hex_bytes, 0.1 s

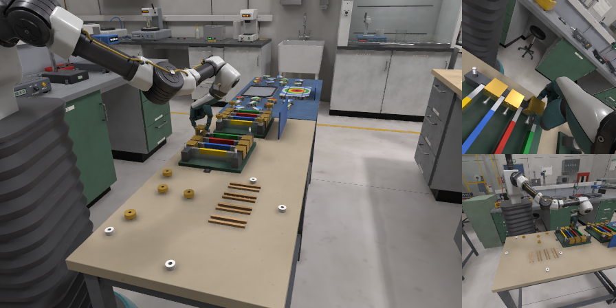R -123 445 1189, -3 100 -4, -96 -2 27, 18, tips 15 24 125, 15 69 125, 6 45 63, -10 43 56, -22 41 51. Base. Camera 1381, -1 43 90, 100 1 0

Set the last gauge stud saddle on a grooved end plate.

8077F98227FB80381BF98800800800800800800800800800800800800800800800800800800
